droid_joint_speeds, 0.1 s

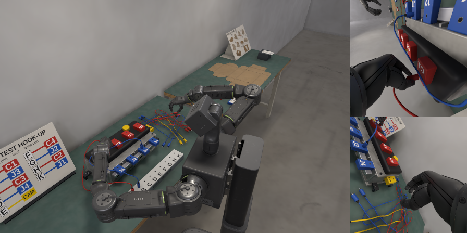R joints 55 125 -55 131 99 -29 -3, 381 -430 238, 30 -12 -95, 92 29 26, 25, tips 12 20 104, 18 58 106, 3 58 106, -10 59 102, -23 60 92. L joints 84 30 -84 88 83 -29 -64, 640 -19 192, 79 -20 -57, 23 97 -2, 2, tips 11 -29 104, 13 -49 105, 5 -38 53, -8 -36 47, -18 -35 43. Torso joints 656. Base. Camera -109 812 1137, 30 -76 -58, -93 -37 1

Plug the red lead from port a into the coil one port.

[-0.01, -0.01, 0.01, -0.01, -0.01, 0.00, 0.01, 0.68, 0.000, 0.000, 0.000, 0.000, 0.000, 0.000, 0.000, 0.000, 0.000, 0.000, 0.000, 0.000, 0.000, 0.000, 0.000, -0.02, 0.00, 0.00, -0.02, 0.04, 0.01, -0.06, 1.00, 0.000, 0.000, 0.000, 0.000, 0.000, 0.000, 0.000, 0.000, 0.000, 0.000, 0.000, 0.000, 0.000, 0.000, 0.000, 0.000, 0.000, 0.000, 0.00]
